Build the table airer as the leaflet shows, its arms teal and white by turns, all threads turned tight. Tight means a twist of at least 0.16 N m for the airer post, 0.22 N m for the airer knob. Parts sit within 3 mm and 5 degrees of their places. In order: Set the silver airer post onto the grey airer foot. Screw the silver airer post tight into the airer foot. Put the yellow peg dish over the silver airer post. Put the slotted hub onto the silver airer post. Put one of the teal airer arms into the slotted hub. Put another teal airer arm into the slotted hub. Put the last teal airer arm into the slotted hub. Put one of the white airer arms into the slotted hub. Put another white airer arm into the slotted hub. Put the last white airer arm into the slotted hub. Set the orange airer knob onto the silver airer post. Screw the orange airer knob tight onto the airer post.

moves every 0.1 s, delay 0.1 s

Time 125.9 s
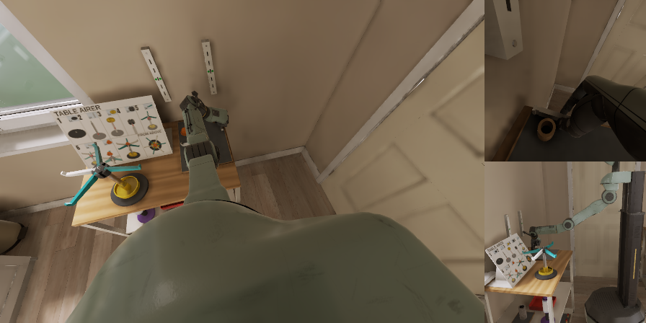C559 R469686432496594534600501507000t519543648i522567650m508553586r486549576e467619326

R497476497500498500500t505538482m500500496r500500497
R491476492500495500500m500500496r500500497
R486478487500493500500m500500496r500501497
R481480482500489500500
R478482479500486500500t506538482m500500497r500501497
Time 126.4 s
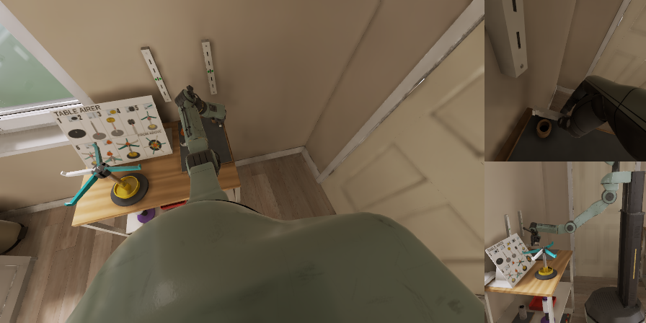C559 R464673428493594534599501516000t519543648i522567650m508553580r486549572e467629317

R477483478499485500500m500500497r500501497
R475481477499482500500
R472480475499479500500m500501498r500501498
R470479473499476500500
R467478470499472500500
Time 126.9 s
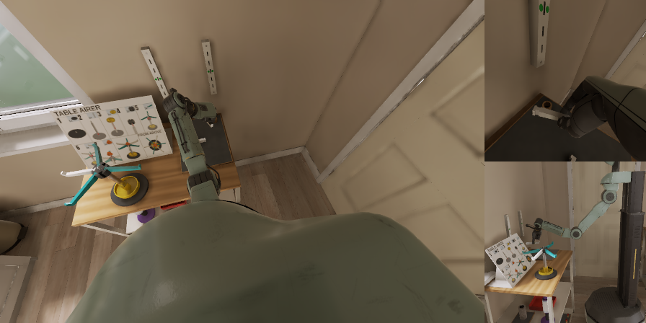C559 R450662415483594529587501548000t519543648i522567650m508554576r486551568e467641305

R464477468499468500500
R463478467499466500500
R462479468499465501500
R463481469499465501500
R463482469498465500500
